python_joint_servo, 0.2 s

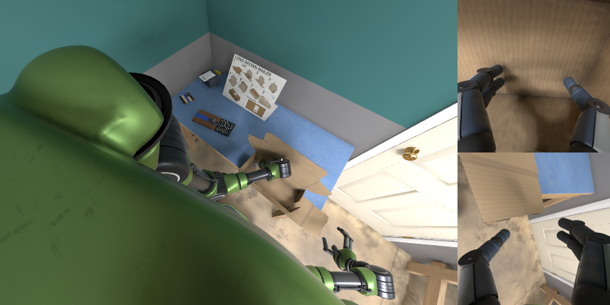R joints 52 -7 92 15 -101 -56, 383 -394 898, 67 34 -67, 74 -18 65, 77, tips 0 -48 145, 12 47 146, -12 46 146. L joints -32 6 78 -36 -102 -62, 444 72 871, 3 0 -100, 4 100 1, 97, tips 0 58 145, 12 -56 146, -12 -56 146. Torso joints 794. Base. Camera 82 38 1778, 33 28 -90, 64 -77 0
right.servo_j([0.906, -0.118, 1.607, 0.268, -1.768, -0.981])
right.gripper.move(0.077)
right.move_thumb(0.000, -0.048, 0.145)
right.move_index(0.012, 0.047, 0.146)
right.move_middle(-0.012, 0.046, 0.146)
left.servo_j([-0.558, 0.107, 1.363, -0.632, -1.788, -1.083])
left.gripper.move(0.097)
left.move_thumb(0.000, 0.058, 0.145)
left.move_index(0.012, -0.056, 0.146)
left.move_middle(-0.012, -0.056, 0.146)
torso.move(0.794)
base.move(0.000, 0.000, 0.000)

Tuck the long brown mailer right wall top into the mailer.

right.servo_j([1.093, -0.028, 1.282, 0.222, -1.537, -1.634])
right.gripper.move(0.108)
right.move_thumb(0.000, -0.064, 0.146)
right.move_index(0.012, 0.062, 0.146)
right.move_middle(-0.012, 0.062, 0.147)
left.servo_j([-0.556, 0.120, 1.299, -0.622, -1.745, -1.053])
left.gripper.move(0.101)
left.move_thumb(0.000, 0.059, 0.145)
left.move_index(0.012, -0.058, 0.147)
left.move_middle(-0.012, -0.058, 0.146)
